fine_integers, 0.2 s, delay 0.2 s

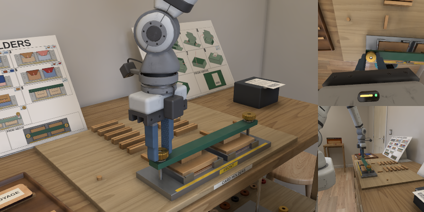R 441 216 911, 0 0 -100, -6 -100 0, 29. Base. Camera 101 644 1191, 59 -74 -33, -79 -62 -2
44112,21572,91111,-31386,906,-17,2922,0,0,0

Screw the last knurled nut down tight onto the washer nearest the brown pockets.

44120,21582,91092,-30419,7812,-27,1522,5,0,0
